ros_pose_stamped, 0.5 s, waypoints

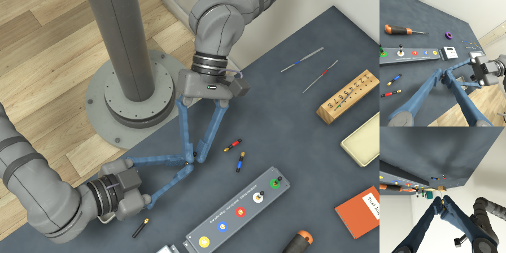R 621 -85 113, 0 91 -42, -100 0 0, 5. L 619 -60 143, 61 -51 -61, -32 -86 40, 6. Camera 801 -167 821, -33 18 -93, 48 88 0
right_pose: {position: {x: 0.6205, y: -0.0850, z: 0.1131}, orientation: {x: -0.595, y: 0.596, z: 0.380, w: 0.382}}
right_gripper: {position: 0.0055}
left_pose: {position: {x: 0.6192, y: -0.0599, z: 0.1429}, orientation: {x: 0.894, y: -0.074, z: 0.361, w: 0.256}}
left_gripper: {position: 0.0063}

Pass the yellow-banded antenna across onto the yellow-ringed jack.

right_pose: {position: {x: 0.6207, y: -0.0847, z: 0.1128}, orientation: {x: -0.595, y: 0.597, z: 0.380, w: 0.381}}
right_gripper: {position: 0.0214}
left_pose: {position: {x: 0.6189, y: -0.0601, z: 0.1433}, orientation: {x: 0.893, y: -0.073, z: 0.362, w: 0.257}}
left_gripper: {position: 0.0004}
